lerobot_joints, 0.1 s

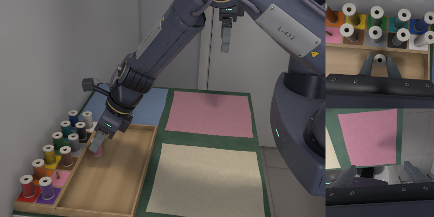R joints -18 2 -7 126 -23 58 25, 315 -202 221, 0 0 -100, 0 -100 0, 110. L joints -12 59 -4 88 -75 20 74, 625 103 42, 50 0 -87, 0 -100 0, 30. Torso joints 541. Base. Camera 365 810 570, 11 -86 -50, -99 -13 1
{"right_j1.pos": -18.2, "right_j2.pos": 2.4, "right_j3.pos": -6.8, "right_j4.pos": 126.1, "right_j5.pos": -23.1, "right_j6.pos": 57.9, "right_j7.pos": 24.9, "right_grip.pos": 100, "left_j1.pos": -11.9, "left_j2.pos": 58.7, "left_j3.pos": -4.1, "left_j4.pos": 88.3, "left_j5.pos": -74.9, "left_j6.pos": 19.8, "left_j7.pos": 74.4, "left_grip.pos": 27, "t1.pos": 540.7, "forward.pos": 0.0, "left.pos": 0.0, "turn_left.pos": 0.0}

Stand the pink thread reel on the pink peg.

{"right_j1.pos": -18.2, "right_j2.pos": 2.4, "right_j3.pos": -6.8, "right_j4.pos": 126.1, "right_j5.pos": -23.1, "right_j6.pos": 57.9, "right_j7.pos": 24.9, "right_grip.pos": 100, "left_j1.pos": -12.7, "left_j2.pos": 58.7, "left_j3.pos": -5.2, "left_j4.pos": 88.7, "left_j5.pos": -76.1, "left_j6.pos": 19.0, "left_j7.pos": 76.1, "left_grip.pos": 25, "t1.pos": 540.7, "forward.pos": 0.1, "left.pos": 0.1, "turn_left.pos": 0.0}
